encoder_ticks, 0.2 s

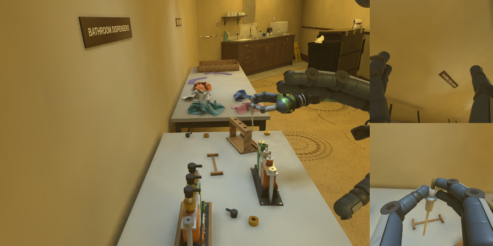R joints 1 -35 129 55 -32 22, 471 -213 334, 97 -25 -6, -22 -93 30, 9, tips 0 -12 145, 12 14 146, -12 15 147. L joints 35 3 141 -11 -87 -46, 511 496 521, 96 28 -8, -25 64 -73, 126, tips 0 75 145, 12 -74 147, -12 -74 147. Torso joints 788. Base. Camera 626 766 653, 11 -92 -37, -99 -10 -7
2062,1648,3520,2670,1689,2297,9,0,-12,145,12,14,146,-12,15,147,2448,2078,3655,1927,1064,1522,126,0,75,145,12,-74,147,-12,-74,147,788,0,0,2048

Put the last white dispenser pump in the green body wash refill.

2009,1576,3485,3022,1806,1999,0,0,-5,143,12,9,144,-12,8,144,2448,2078,3656,1926,1062,1521,126,0,75,145,12,-74,147,-12,-74,147,788,0,0,2048
